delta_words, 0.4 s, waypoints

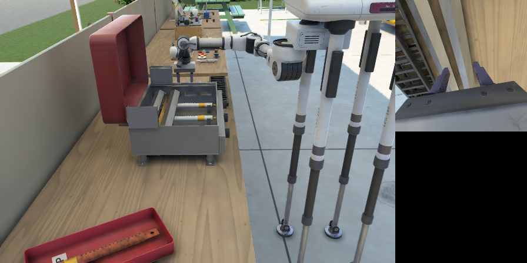R -84 602 1746, -1 100 -1, -100 -1 3, 57. Base. Camera 674, -1 45 89, 100 3 0

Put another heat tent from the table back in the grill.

R left 5 down 20 away 25 tipaway 0 B500500500
